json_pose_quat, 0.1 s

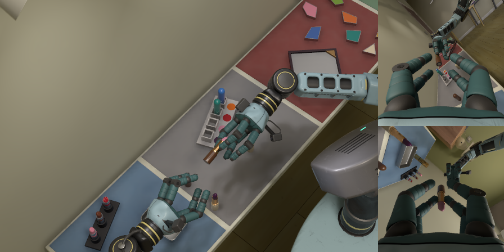R 413 -53 986, -1 98 -20, -62 15 77, 20, tips 19 -18 131, 19 18 131, -19 13 130, -19 -13 130. L 396 78 1009, 0 -100 0, -71 0 -71, 32, tips 19 24 131, 19 -24 131, -19 -24 131, -19 24 131. Base. Camera -62 527 2288, 38 -37 -85, -74 -67 -4
{"right": {"position": [0.413, -0.053, 0.986], "rotation": [0.206, -0.259, 0.730, 0.598], "gripper": 0.020, "thumb": [0.019, -0.018, 0.131], "index": [0.019, 0.018, 0.131], "middle": [-0.019, 0.013, 0.130], "ring": [-0.019, -0.013, 0.130]}, "left": {"position": [0.396, 0.078, 1.009], "rotation": [0.270, 0.271, -0.652, 0.655], "gripper": 0.032, "thumb": [0.019, 0.024, 0.131], "index": [0.019, -0.024, 0.131], "middle": [-0.019, -0.024, 0.131], "ring": [-0.019, 0.024, 0.131]}, "base": [0.000, 0.000, 0.000]}

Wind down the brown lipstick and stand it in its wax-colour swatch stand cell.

{"right": {"position": [0.399, -0.055, 0.982], "rotation": [0.266, -0.268, 0.659, 0.650], "middle": [-0.019, -0.002, 0.123], "ring": [-0.019, 0.003, 0.123]}, "left": {"position": [0.396, 0.025, 1.010], "rotation": [0.270, 0.272, -0.651, 0.655], "thumb": [0.019, 0.023, 0.131], "middle": [-0.019, -0.023, 0.131], "ring": [-0.019, 0.023, 0.130]}}
